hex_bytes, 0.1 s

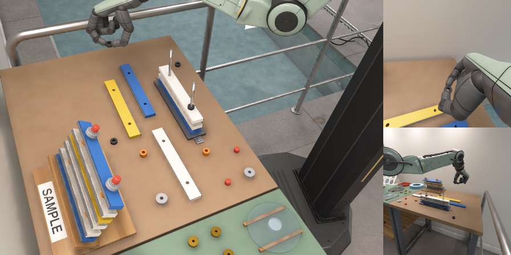R -177 642 845, -7 93 -35, -98 -1 19, 5, tips 23 37 129, 24 70 131, 8 53 80, -13 50 71. Base. Camera 812, 7 75 66, 100 -9 0

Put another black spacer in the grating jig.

7F66D37A48647FE6F6FFF800800800800800800800800800800800800800800800
